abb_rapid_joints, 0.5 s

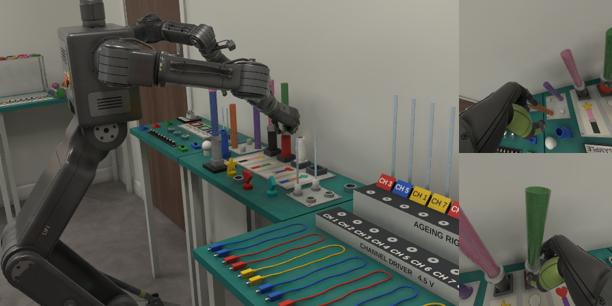R joints 79 17 -103 83 33 -52 125, 607 30 864, 19 51 -84, 93 -36 -1, 17, tips 14 24 124, 15 70 125, 6 43 70, -10 40 62, -21 39 56. L joints 96 46 -96 119 57 -96 103, 478 198 986, 0 0 -100, -86 -51 0, 20, tips 15 -22 124, 15 -72 125, 7 -44 74, -10 -40 66, -21 -39 60. Torso joints 415. Base. Camera -184 -1518 1352, 34 89 -31, 93 -37 -6
T_ROB_R: MoveAbsJ [79.0,17.2,-102.6,82.6,32.6,-51.7,124.5], vmax, fine, tool0;
T_ROB_R: g_MoveTo 17.4;
T_ROB_R: Set_thumb [14.0,24.1,123.9];
T_ROB_R: Set_index [15.3,69.7,124.9];
T_ROB_R: Set_middle [6.4,43.4,69.6];
T_ROB_R: Set_ring [-9.6,40.2,61.9];
T_ROB_R: Set_little [-20.7,39.2,55.8];
T_ROB_L: MoveAbsJ [96.2,45.8,-95.6,119.4,57.1,-95.8,103.0], vmax, fine, tool0;
T_ROB_L: g_MoveTo 20.4;
T_ROB_L: Set_thumb [15.2,-22.3,124.0];
T_ROB_L: Set_index [15.2,-71.9,125.3];
T_ROB_L: Set_middle [6.6,-43.6,74.0];
T_ROB_L: Set_ring [-10.0,-40.5,65.8];
T_ROB_L: Set_little [-21.1,-38.7,59.9];
Set_torso [415.3];
Set_base [0.0,0.0,0.0];

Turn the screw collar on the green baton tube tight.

T_ROB_R: MoveAbsJ [75.9,4.0,-99.0,75.2,30.4,-82.7,148.3], vmax, fine, tool0;
T_ROB_R: g_MoveTo 19.3;
T_ROB_R: Set_thumb [13.8,21.9,123.9];
T_ROB_R: Set_index [15.0,72.1,125.0];
T_ROB_R: Set_middle [6.4,43.3,69.3];
T_ROB_R: Set_ring [-9.5,40.2,61.6];
T_ROB_R: Set_little [-20.7,39.7,55.8];
T_ROB_L: MoveAbsJ [96.3,45.5,-95.5,119.4,57.3,-96.0,103.0], vmax, fine, tool0;
T_ROB_L: Set_thumb [15.4,-22.2,124.0];
T_ROB_L: Set_index [15.5,-71.2,125.3];
T_ROB_L: Set_middle [6.6,-43.8,73.7];
T_ROB_L: Set_ring [-10.0,-40.5,66.0];
T_ROB_L: Set_little [-20.8,-38.7,59.9];
Set_torso [414.2];
Set_base [0.0,-0.1,0.0];
